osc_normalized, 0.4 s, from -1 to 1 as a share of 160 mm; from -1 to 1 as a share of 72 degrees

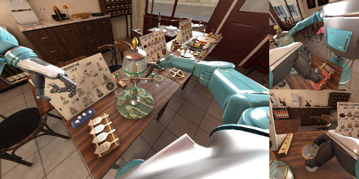R 652 -387 108, 12 63 -77, 98 -18 0, 54, tips 15 8 124, 24 77 126, 6 76 125. L 421 105 327, -46 13 -88, 26 97 1, 34, tips 15 -13 111, 16 -81 111, 6 -43 74. Base. Camera 150 -36 573, 60 -30 -74, -45 -89 0

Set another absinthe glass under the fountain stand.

[-0.201, 0.067, 0.215, 0.047, 0.035, 0.164, 0.20, 0.000, 0.000, 0.000, 0.000, 0.000, 0.000, 0.000, -0.006, 0.001, 0.000, 0.000, 0.000, 0.000, 0.000, 0.000, 0.29, 0.000, 0.000, 0.000, 0.000, 0.000, 0.000, 0.000, 0.000, 0.000, 0.000, 0.000, 0.000]
